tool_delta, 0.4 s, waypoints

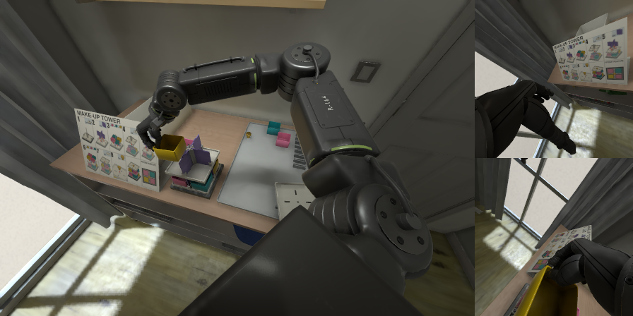R -252 349 348, -2 99 -12, -98 0 22, 0, tips 12 35 104, 20 43 105, 5 44 104, -9 35 47, -18 35 43. L -485 276 115, 0 100 0, 62 0 -79, 81, tips 13 10 103, 18 -89 104, 3 -90 105, -11 -90 102, -24 -88 86. Base. Head -38 49. Camera 644, 0 75 66, 100 0 0

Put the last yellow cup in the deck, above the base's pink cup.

R475559559499500503500t508540469i494479487m498480485r500500500l500500500 L499500500 B500500500 E500500
